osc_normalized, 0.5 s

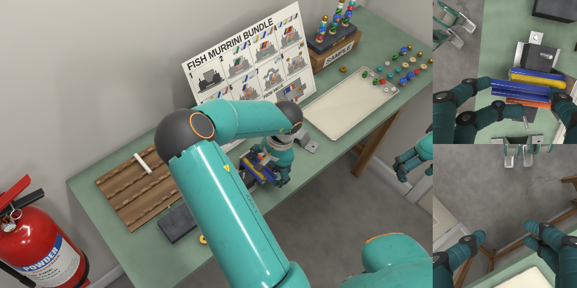R 362 -158 166, 0 0 -100, 0 100 0, 50, tips 0 -34 146, 12 33 147, -12 33 147. L 447 163 80, 1 1 -100, 77 63 2, 55, tips 0 67 146, 12 -25 147, -12 15 123. Base. Camera -33 358 933, 57 -6 -82, -11 -99 0

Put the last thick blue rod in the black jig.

[0.000, 0.000, 0.000, 0.000, 0.000, 0.000, 0.21, 0.000, 0.000, 0.000, 0.000, 0.000, 0.000, 0.000, 0.000, 0.000, 0.000, 0.000, 0.000, 0.000, 0.000, 0.000, 0.17, 0.000, 0.004, 0.014, 0.000, -0.109, 0.009, 0.000, 0.000, 0.000, 0.000, 0.000, 0.000]
